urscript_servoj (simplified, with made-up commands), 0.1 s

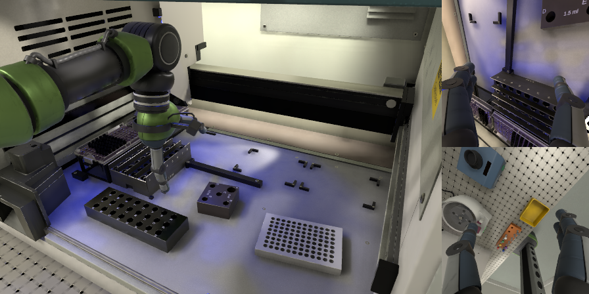R joints 53 44 60 43 -100 97, 525 -684 168, 4 0 -100, -78 -62 -3, 126, tips 0 -75 146, 12 74 147, -12 74 147. L joints 0 37 56 0 -104 0, 727 220 59, 48 0 -88, -88 0 -48, 126, tips 0 75 145, 12 -74 147, -12 -74 147. Torso joints 761. Camera 294 -131 400, 74 44 -51, 49 -87 -4
right: servoj([0.9300, 0.7685, 1.0505, 0.7461, -1.7515, 1.6917])
right: rq_move(0)
right: set_thumb([0.000, -0.075, 0.146])
right: set_index([0.012, 0.074, 0.147])
right: set_middle([-0.012, 0.074, 0.147])
left: servoj([0.0008, 0.6430, 0.9819, -0.0001, -1.8217, -0.0010])
left: rq_move(0)
left: set_thumb([0.000, 0.075, 0.145])
left: set_index([0.012, -0.074, 0.147])
left: set_middle([-0.012, -0.074, 0.147])
set_torso([0.761])

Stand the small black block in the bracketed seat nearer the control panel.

right: servoj([0.9303, 0.7638, 1.0595, 0.7455, -1.7516, 1.6911])
left: servoj([0.0008, 0.6384, 0.9932, 0.0060, -1.8259, 0.0083])
left: set_thumb([0.000, 0.070, 0.145])
left: set_index([0.012, -0.069, 0.147])
left: set_middle([-0.012, -0.069, 0.147])
